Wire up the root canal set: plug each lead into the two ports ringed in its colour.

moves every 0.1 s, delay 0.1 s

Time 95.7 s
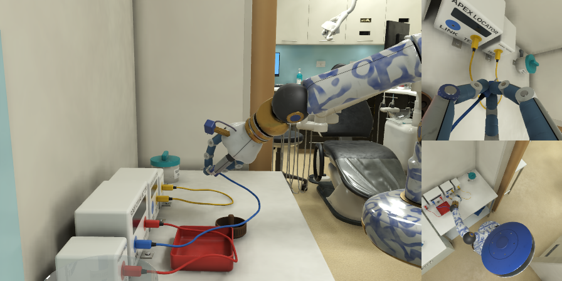C511 R502558472439562550531460586006t500486646i504502645m487507646e615493424

R488508489500481502500t499508496i499499500
R488510490501481502500t499509495i498498499m510490493
R488511490501481502500t499509495
R488514490500481501500
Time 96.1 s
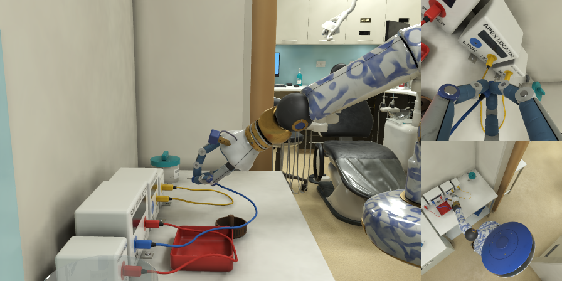C511 R496562467426559532506459591006t500487645i504502645m488507646e613486430

R488517490500481501500t499508496
R487519490500482502500
R487520491500483502500
R487517493499487501500
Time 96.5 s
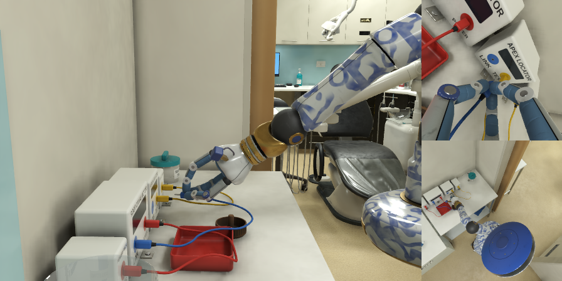C511 R490570461419557511483458589006t500487645i504502645m488507646e604482440

R488513496499491501500
R491508499500495500500
R493505500t499507497i499499500m508491495
Rt499505498i501500500m506493496
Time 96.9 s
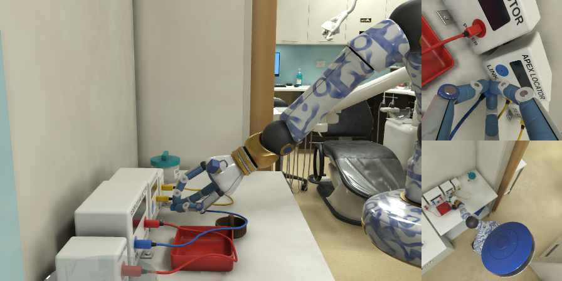C511 R485574459417556501473458587006t500487645i504502645m488507646e596483446

Rt499506497
hold
hold
R495499501500500499500
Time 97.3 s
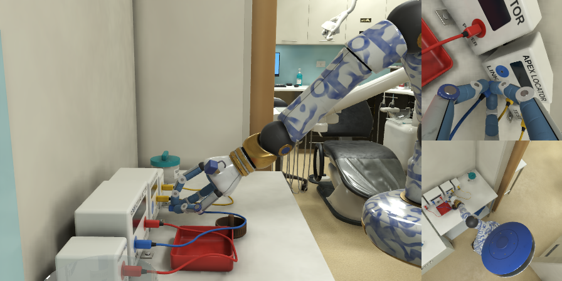C511 R485575459417556501473458587006t500486646i505502645m488507646e595484446

R491499501500500497500
R488499501499500496500
R487499501
R489499501500500499500
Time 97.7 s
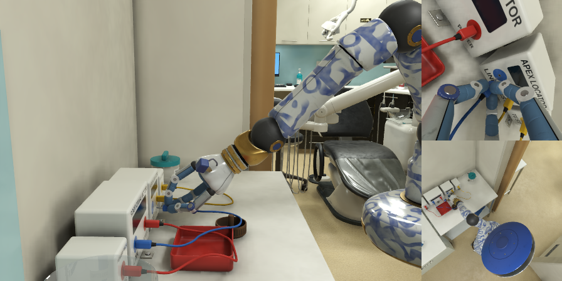C511 R481575460420560501471460587006t500486646i505502645m488507646e592483450

R492499501
R496499500
Ri499500500m507492495
Rt499508497i498499500m508492495
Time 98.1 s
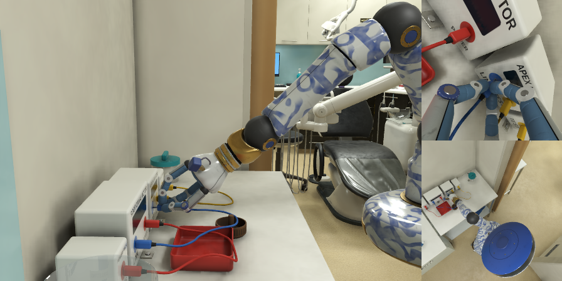C511 R478574460420560501471460587006t500486645i505502645m488507646e590484452

Rt499509496i498499499m509491494
Rt499511495i495497498m512489492
R497501501500500502500t499516491i488493492m518486487
R496502501500500505500t499517491m519485486
R495503500500500506500t499517491
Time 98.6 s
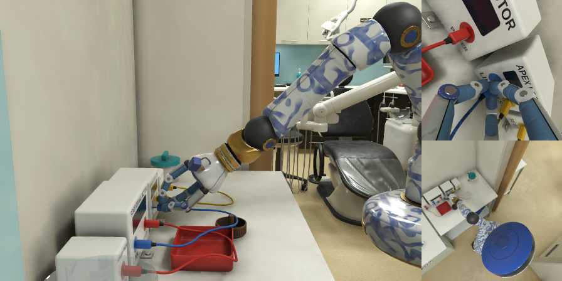C511 R478574460419559501471460587005t500487645i504501645m488507645e590484452

R493503500500500505500t499516491
R493502501500500504500
R491502501t499517491m519485486
R490503501t499516491i490494493
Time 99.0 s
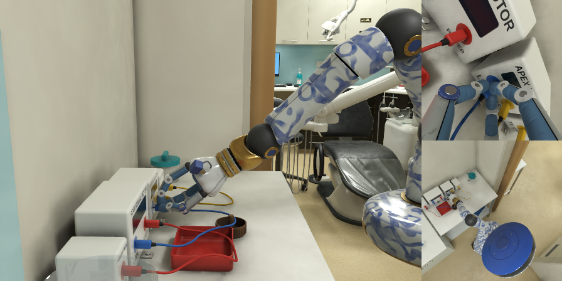C511 R477575460415553501474458587004t500487645i503501644m488507645e590488447

R490503501
R492503500t500515492i484492488m520489488
R493503500t500511494i488494491m515492491
R496502500t500504499i496498498m506497498
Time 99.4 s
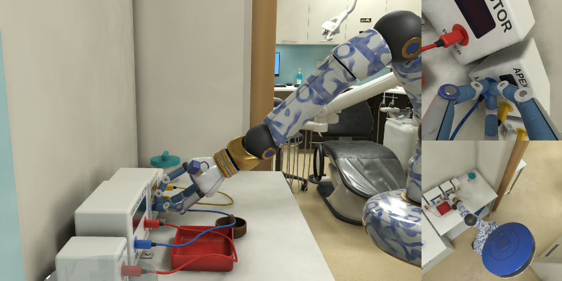C511 R475575460415553501474458587004t500487645i503501644m488506645e589488448

R500500500t500499500i501500500m499500500e503502495
R501500500t500499500i502501501m499500500e503501495
R502499500t500498500i503502501m498500500
R505500501t500498500m498500500
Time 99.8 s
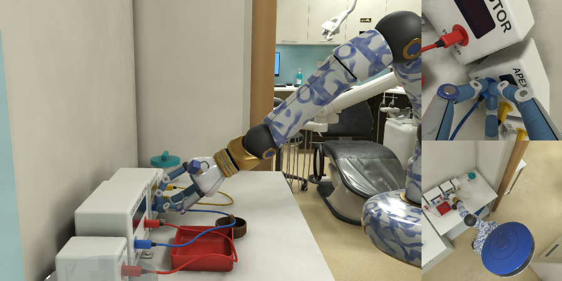C511 R476574460415553501474458587007t500485646i503501644m486508646e589488447

R509501501t500495500i507504501m496502500
R511502501t500494500i511507501m496503500
R511503501i511507502m498502501
R507502501t500500501
